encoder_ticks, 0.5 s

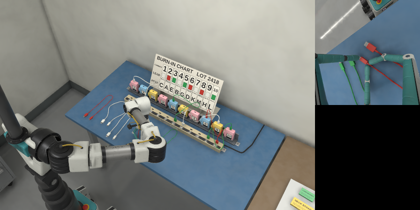R joints 81 48 -97 108 87 -94 32, 475 -261 763, -29 -17 -94, 82 46 -34, 23, tips 0 -32 173, 10 5 167, -9 5 167. Torso joints 317. Base. Camera -272 -955 2300, 52 40 -75, 57 -82 -4
2967,2592,941,3276,3033,979,2416,23,0,-32,173,10,5,167,-9,5,167,317,0,0,2048

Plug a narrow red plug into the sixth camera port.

2965,2588,941,3268,3033,980,2412,12,0,-22,168,8,4,167,-7,4,168,317,0,0,2048
